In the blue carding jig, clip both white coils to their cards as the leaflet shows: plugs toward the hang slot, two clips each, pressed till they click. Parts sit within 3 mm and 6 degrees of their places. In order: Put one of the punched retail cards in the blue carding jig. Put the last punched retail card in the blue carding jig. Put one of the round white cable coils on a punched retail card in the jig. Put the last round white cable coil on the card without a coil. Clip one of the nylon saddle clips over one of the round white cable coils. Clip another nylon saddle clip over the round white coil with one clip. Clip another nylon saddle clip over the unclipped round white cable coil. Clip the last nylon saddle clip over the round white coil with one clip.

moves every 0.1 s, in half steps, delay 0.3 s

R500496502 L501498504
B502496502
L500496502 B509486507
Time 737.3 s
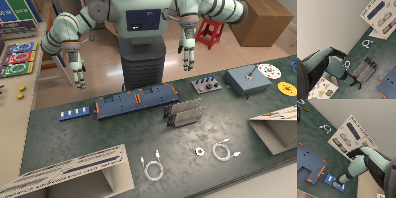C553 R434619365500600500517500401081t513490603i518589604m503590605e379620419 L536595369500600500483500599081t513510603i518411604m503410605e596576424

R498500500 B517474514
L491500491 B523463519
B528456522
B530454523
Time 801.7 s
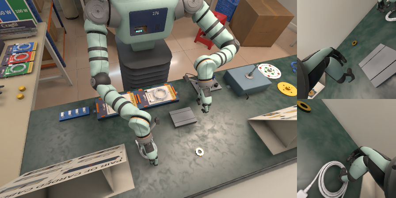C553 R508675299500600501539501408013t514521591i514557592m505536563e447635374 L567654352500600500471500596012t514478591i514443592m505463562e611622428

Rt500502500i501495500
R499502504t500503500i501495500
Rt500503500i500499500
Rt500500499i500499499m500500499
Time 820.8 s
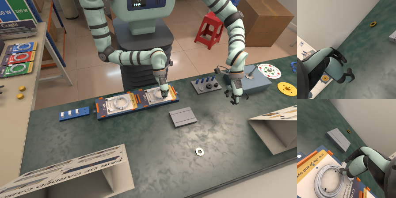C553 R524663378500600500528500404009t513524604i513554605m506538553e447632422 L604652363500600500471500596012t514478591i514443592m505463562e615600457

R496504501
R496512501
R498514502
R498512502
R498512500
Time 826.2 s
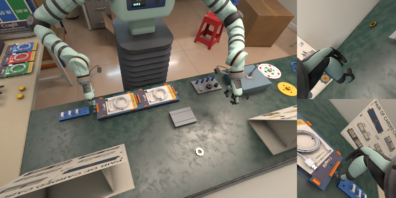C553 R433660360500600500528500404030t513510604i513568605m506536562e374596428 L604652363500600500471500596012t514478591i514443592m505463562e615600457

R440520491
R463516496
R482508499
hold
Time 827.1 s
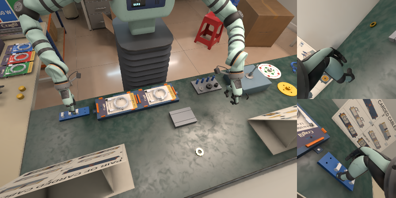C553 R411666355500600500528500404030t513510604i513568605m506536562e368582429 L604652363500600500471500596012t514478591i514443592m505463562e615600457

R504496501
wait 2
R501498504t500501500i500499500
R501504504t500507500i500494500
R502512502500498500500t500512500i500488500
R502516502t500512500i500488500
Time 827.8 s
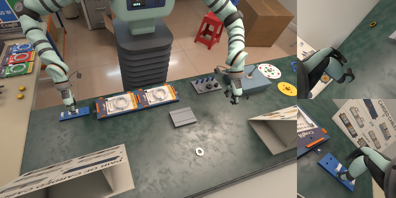C553 R411666355500600500528500404030t513510604i513568605m506536562e368583429 L604652363500600500471500596012t514478591i514443592m505463562e615600457

R500518502t500510500i500489500
R500516502t500503500i500495500
R498512502i500498500
R499508504t500506498i501493498
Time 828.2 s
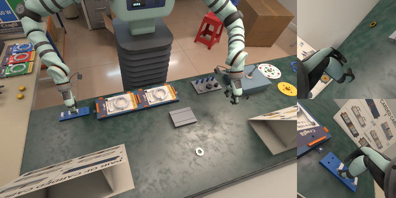C553 R411668356500600500529500404015t513520604i513558605m506536562e368585429 L604652363500600500471500596012t514478591i514443592m505463562e615600457

Rt501509498i502490497m500500498
R500498502t501510498i502488497m500500497
Rt501511497i502487496
Rt501512497m500500497
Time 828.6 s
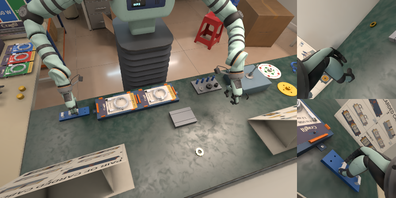C553 R411672356500600500529500404011t513523604i513555606m506536562e369587429 L604652363500600500471500596012t514478591i514443592m505463562e615600457

Rt501513497i502486496
Rt501514496i502485495m500500497
hold
R500496502t502516495i503483494m500500498
R500486502
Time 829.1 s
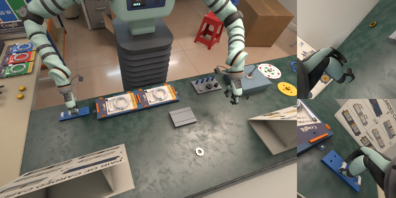C553 R411672356500600500529500404009t513523604i513554606m506536557e369587429 L604652363500600500471500596012t514478591i514443592m505463562e615600457

R503474504t502518494i503481493m500501498
R513456506
R528442512
R556454522m500501498
R579474530502500500500
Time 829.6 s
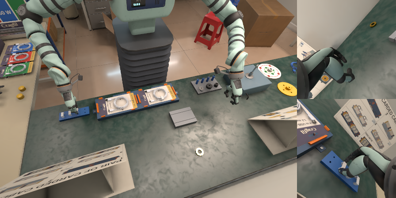C553 R412669356500600500529500404009t513524604i514554605m506537555e369586429 L604652363500600500471500596012t514478591i514443592m505463562e615600457

R590488533
R592496534e529564502
R595496536e534568499
R594496534e542572500
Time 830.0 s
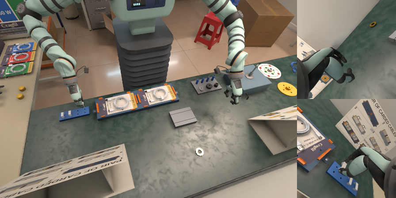C553 R423660360500600500529500404010t513524604i513554605m506538553e369586430 L604652363500600500471500596012t514478591i514443592m505463562e615600457

R592496534e551572500
R593496536
R593498536
R592498534
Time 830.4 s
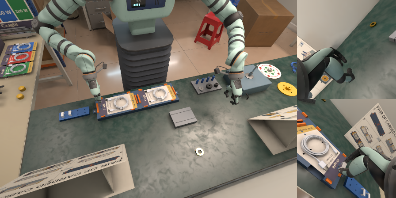C553 R444660367500600500529500404010t513524604i513554605m506538553e377602431 L604652363500600500471500596012t514478591i514443592m505463562e615600457

R592498534
R592498534
R592498534e583548503
R592496534e583540501
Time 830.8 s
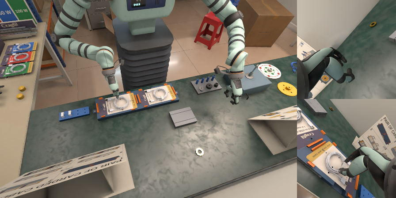C553 R465660375500600500529500404010t513524604i513554605m506538553e392618432 L604652363500600500471500596012t514478591i514443592m505463562e615600457

R592496534
R592498534500498498500
R590500535
R588502535e582514506
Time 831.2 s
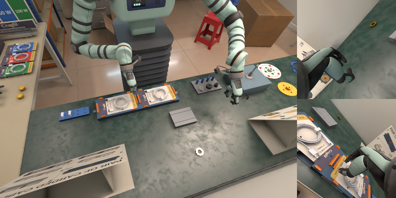C553 R486660382500600500529500404010t513524604i513554605m506538553e411629433 L604652363500600500471500596012t514478591i514443592m505463562e615600457

R580506532e571506499
R567512526e559502499
R547512519
R526508512
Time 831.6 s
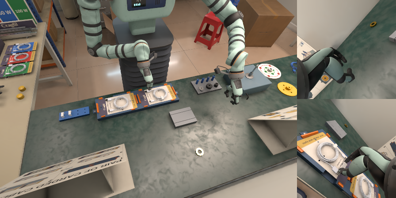C553 R507660390500600500530500405010t513524604i513554605m506538553e431634435 L604652363500600500471500596012t514478591i514443592m505463562e615600457

R511502506
hold
hold
hold
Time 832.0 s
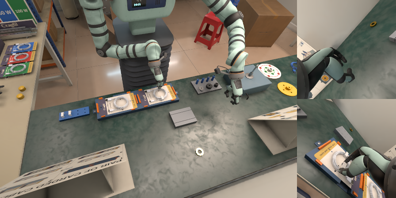C553 R519663394500600500530500405010t513524604i513554605m506538553e440635436 L604652363500600500471500596012t514478591i514443592m505463562e615600457

hold
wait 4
R494498501
hold
R496498501
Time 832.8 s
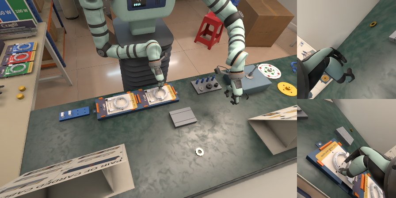C553 R519663394500600500530500405010t513524604i513554605m506538553e441635436 L604652363500600500471500596012t514478591i514443592m505463562e615600457

hold
hold
R496504501500500502500
R496510501
R498512500
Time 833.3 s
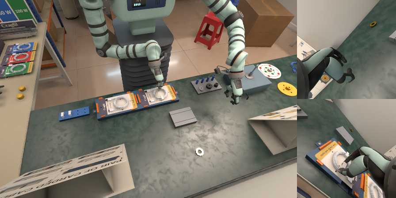C553 R518663394501600500530500405010t513524604i513554605m506538553e440635436 L604652363500600500471500596012t514478591i514443592m505463562e615600457

R498512500
R498512502
R498510502
R498510500
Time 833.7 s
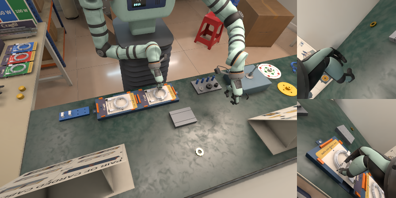C553 R518666394499600500530501405010t513524604i513554605m506538553e440635435 L604652363500600500471500596012t514478591i514443592m505463562e615600457

R498510500
R496512503
R496516501
hold
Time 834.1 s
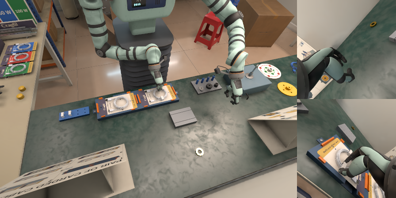C553 R518669394500600500530500405010t513524604i513554605m506538553e439634435 L604652363500600500471500596012t514478591i514443592m505463562e615600457

R496510501
R496504501e497500494
R496496501e499500496
R496492501
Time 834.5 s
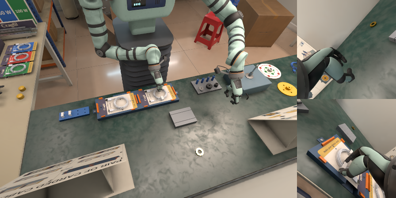C553 R518669394500600500530500405010t513524604i513553605m506538553e439634435 L604652363500600500471500596012t514478591i514443592m505463562e615600457

R496490503
hold
hold
R498496500
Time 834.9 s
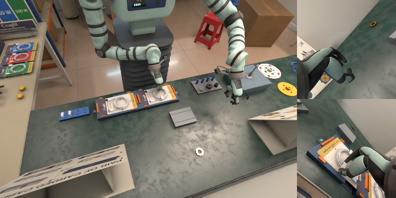C553 R518669394500600500530501405010t514523604i513553605m506538553e439635434 L604652363500600500471500596012t514478591i514443592m505463562e615600457

hold
hold
hold
R498502502t500510497i501490497
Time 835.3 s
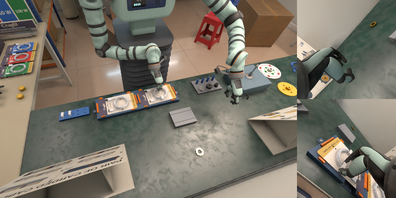C553 R518668394500600500530500405010t514523604i513553605m506538553e439635435 L604652363500600500471500596012t514478591i514443592m505463562e615600457

R498506502t501500500i500499500
Rt500499500i500501500
Rt500499500i500502500
Rt500498500i500502500
Rt500498500i500502500
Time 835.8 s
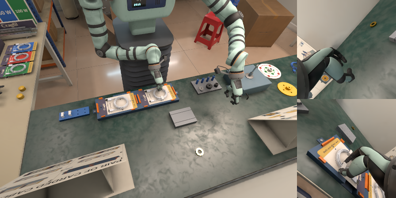C553 R518669394500600500530500405011t513522604i513554605m506538553e439634435 L604652363500600500471500596012t514478591i514443592m505463562e615600457

Rt500495500i500505500m500499504
Rt499497500i500505500m500498506
Rm500498506
R498494500t499498500i500503500m499500505
R498482500t500493500i500507500m499500504
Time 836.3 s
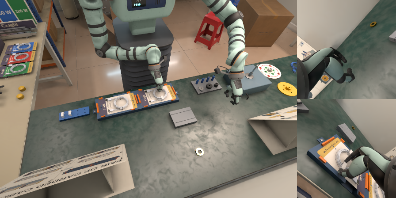C553 R518669394500600500530501405016t513519604i513558605m506538553e439634435 L604652363500600500471500596012t514478591i514443592m505463562e615600457

R492466499i500507500
R477450495
R455448487500502498500e477500506
R428470477e445498494
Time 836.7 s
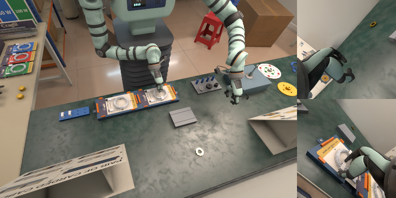C553 R518668394500600500530501405022t513515604i513564605m505536561e439635435 L604652363500600500471500596012t514478591i514443592m505463562e615600457

R406492468e420492490
R398500465e410484492
R398500465e407478490
R400500467e407470488
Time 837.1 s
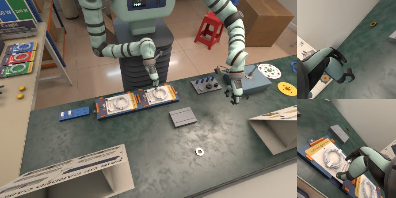C553 R509659391501600500529500404029t513511604i512568605m505536562e433634436 L604652363500600500471500596012t514478591i514443592m505463562e615600457

R400500467e407462490
R400500465e408454492
R400500465e410446492
R400500467e412438493
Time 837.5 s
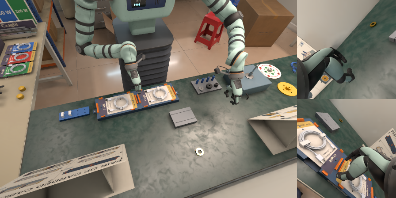C553 R486659383501600500529500404029t513510604i512568605m505536562e411629434 L604652363500600500471500596012t514478591i514443592m505463562e615600457

R400500467e418430494
R400500467e426426495
R400500467e433424498
R402498466498502500500e443424499
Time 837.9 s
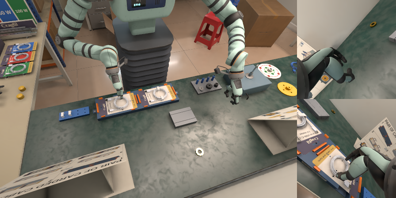C553 R464660375501600501529500404029t513510604i512568605m505536562e391617432 L604652363500600500471500596012t514478591i514443592m505463562e615600457

R402498464
R400500465
R400500467
R400500467
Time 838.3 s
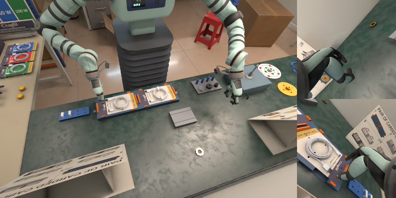C553 R442660367501600500529500404029t513510604i512568605m505536562e375600431 L604652363500600500471500596012t514478591i514443592m505463562e615600457

R404504468
R415512471
R428518477
R451518485
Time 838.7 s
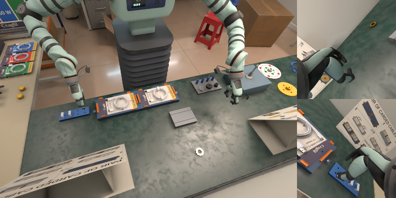C553 R419661359501600500529500404029t513510604i512568605m505536562e368583430 L604652363500600500471500596012t514478591i514443592m505463562e615600457

R472512492
R490504498
hold
hold
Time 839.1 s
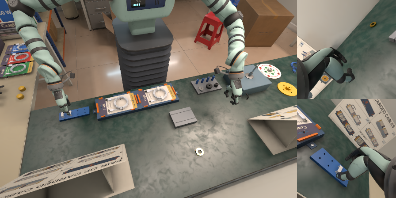C553 R404665353501600500529500404029t513510604i512568605m505536562e366577426 L604652363500600500471500596012t514478591i514443592m505463562e615600457

hold
hold
hold
R505496503
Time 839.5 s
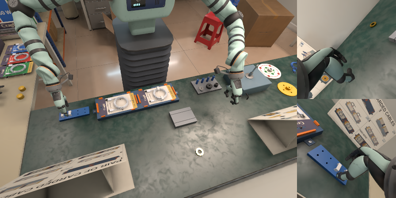C553 R402666353500600500529500404029t513510604i512568605m505536562e366577426 L604652363500600500471500596012t514478591i514443592m505463562e615600457

hold
hold
R500504502t500502500i500499500
R500512502500500502500t500507500i500493500
R500518502t500512500i500488500
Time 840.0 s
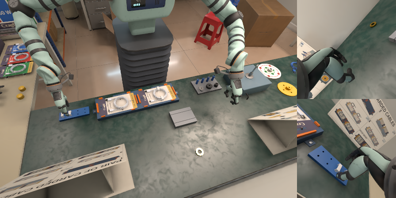C553 R403665353501600500528500404029t513510604i512568605m505536562e366577426 L604652363500600500471500596012t514478591i514443592m505463562e615600457

R500520502t500512500i500488500
R500516502t500510500i500491500
R500512502t500503500i500494500
Ri501496499
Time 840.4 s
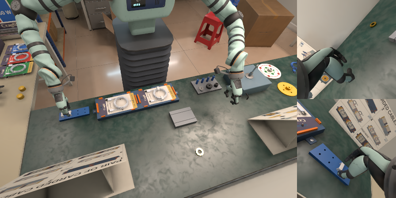C553 R403669353500600500528500404017t513519604i513560606m505536562e367580426 L604652363500600500471500596012t514478591i514443592m505463562e615600457

R500500502t501508498i502489497m500501499
Rt502516495i503483494m500500497
Rt502518493i503482493
Rt502519493i503481493m500500497
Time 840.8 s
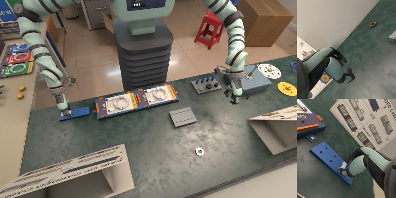C553 R403671353500600500529500404011t513522605i513555606m505536562e368583426 L604652363500600500471500596012t514478591i514443592m505463562e615600457

Rm500500497
Rt502518494
Rm500500497
R500496502
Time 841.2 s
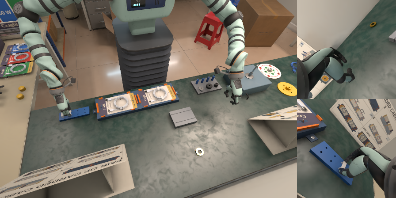C553 R403672353500600500528500404009t513524604i515554605m505536558e368583426 L604652363500600500471500596012t514478591i514443592m505463562e615600457

R502486502
R505474503i501481493m500501498
R511456504
R527444506
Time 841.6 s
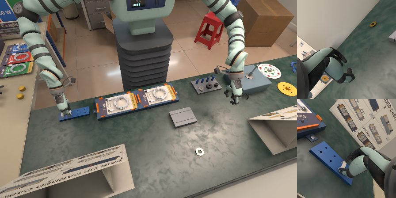C553 R403671353500600500528500404009t513524604i515554605m505536555e368583426 L604652363500600500471500596012t514478591i514443592m505463562e615600457

R556456508
R580472510
R593486512
R597494514
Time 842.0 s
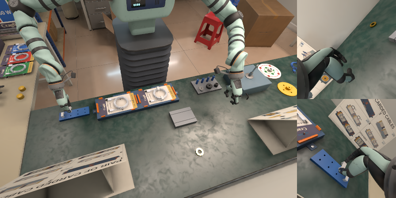C553 R407662354500600500528500404009t513524604i513554605m505537553e366577427 L604652363500600500471500596012t514478591i514443592m505463562e615600457

R595496514
R595496514
R597496514
R597496514e551564476
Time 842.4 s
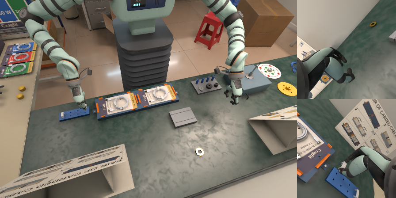C553 R428660356499600500528500404009t513524604i513554605m505537553e370588427 L604652363500600500471500596012t514478591i514443592m505463562e615600457

R595500514
R593502512
R585508511
R571512511
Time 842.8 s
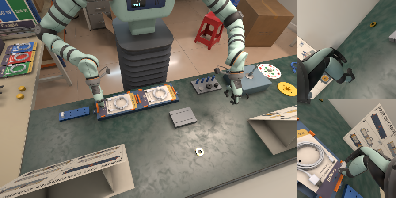C553 R449660359499600500528500404009t513524604i513554605m505537553e380604423 L604652363500600500471500596012t514478591i514443592m505463562e615600457

R548510509
R527508506
R513504504
hold
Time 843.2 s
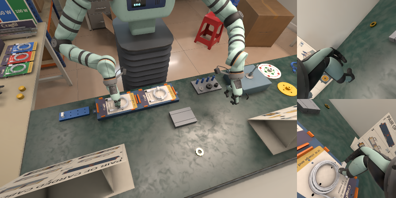C553 R467662361499600500528500404009t513524604i513554605m505537553e394616420 L604652363500600500471500596012t514478591i514443592m505463562e615600457

hold
hold
hold
hold
hold
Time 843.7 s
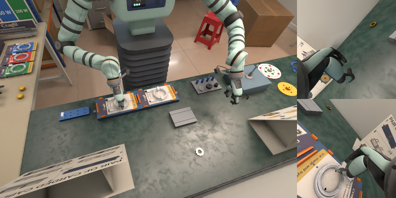C553 R470663361500600500529500404009t513524604i513554605m505537553e397619420 L604652363500600500471500596012t514478591i514443592m505463562e615600457

hold
hold
R496498501
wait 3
R500504502500498502500
R500510502
R500512502500498500500
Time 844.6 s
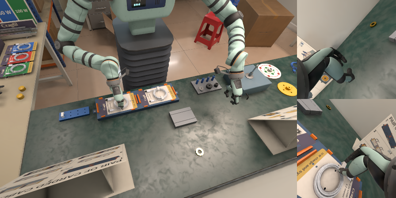C553 R469664361500600500528500404009t513524604i513554605m505537553e397619420 L604652363500600500471500596012t514478591i514443592m505463562e615600457

R500514502
R498512502
R498510502
R500510502
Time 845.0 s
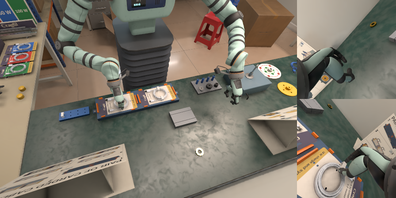C553 R469666361499600500530501405009t513524604i513554605m505537553e397619420 L604652363500600500471500596012t514478591i514443592m505463562e615600457

R500512500
R498512500
R498516502
hold
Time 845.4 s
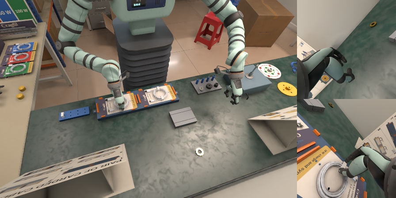C553 R469669361499600500530501405009t513524604i513554605m505537553e398619420 L604652363500600500471500596012t514478591i514443592m505463562e615600457

hold
R498504500e497498496
R498496502e497496494
R498494502
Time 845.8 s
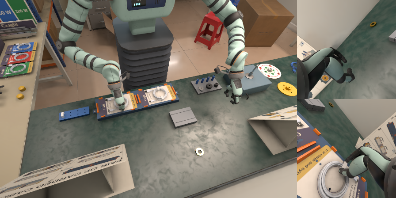C553 R470670361499600500530500405009t513524604i513553605m505537553e398619420 L604652363500600500471500596012t514478591i514443592m505463562e615600457

R498492502
R498490502
hold
hold
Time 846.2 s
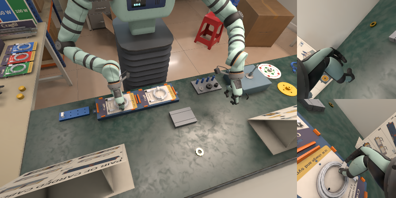C553 R469669361499600500530501405010t513523604i513553605m505537553e398619419 L604652363500600500471500596012t514478591i514443592m505463562e615600457

hold
hold
R500502500t500509498i501490497
R500506500t499500500i500499500
